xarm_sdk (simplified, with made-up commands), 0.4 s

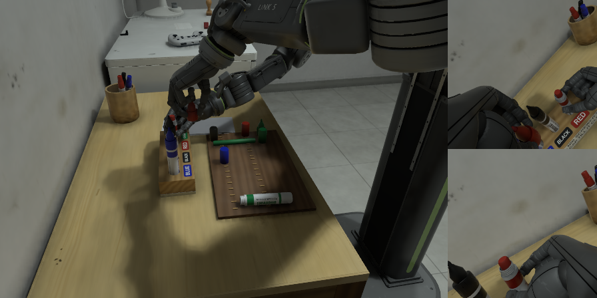R 571 19 827, 47 82 -33, 87 -50 1, 8, tips 13 24 105, 13 52 106, 6 37 55, -9 35 49, -18 35 45. L 529 93 911, -1 -1 -100, -99 16 1, 15, tips 13 -24 104, 20 -51 105, 5 -51 104, -8 -35 48, -18 -34 43. Base. Camera 555 682 1195, -13 -83 -54, -99 16 -1
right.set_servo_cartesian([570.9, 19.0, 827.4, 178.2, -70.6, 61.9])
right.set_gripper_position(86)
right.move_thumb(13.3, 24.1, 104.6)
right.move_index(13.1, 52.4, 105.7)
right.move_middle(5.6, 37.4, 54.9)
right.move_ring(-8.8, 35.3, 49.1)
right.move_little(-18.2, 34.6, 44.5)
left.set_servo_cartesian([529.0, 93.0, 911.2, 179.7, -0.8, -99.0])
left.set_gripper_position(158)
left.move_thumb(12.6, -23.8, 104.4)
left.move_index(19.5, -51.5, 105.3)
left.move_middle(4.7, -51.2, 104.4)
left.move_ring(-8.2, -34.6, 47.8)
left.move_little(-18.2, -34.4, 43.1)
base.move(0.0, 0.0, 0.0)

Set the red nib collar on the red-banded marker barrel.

right.set_servo_cartesian([570.8, 18.8, 827.2, 178.3, -70.6, 61.9])
right.set_gripper_position(0)
right.move_thumb(14.0, 30.2, 103.4)
right.move_index(13.5, 46.4, 104.3)
right.move_middle(5.6, 37.0, 54.5)
right.move_ring(-9.0, 35.5, 49.1)
right.move_little(-17.7, 34.8, 44.6)
left.set_servo_cartesian([571.8, 52.3, 924.4, 180.1, -0.7, -90.0])
left.set_gripper_position(2)
left.move_thumb(13.7, -35.0, 101.3)
left.move_index(18.5, -45.2, 103.2)
left.move_middle(4.5, -46.4, 102.6)
left.move_ring(-8.3, -34.4, 48.1)
left.move_little(-18.0, -34.4, 42.9)
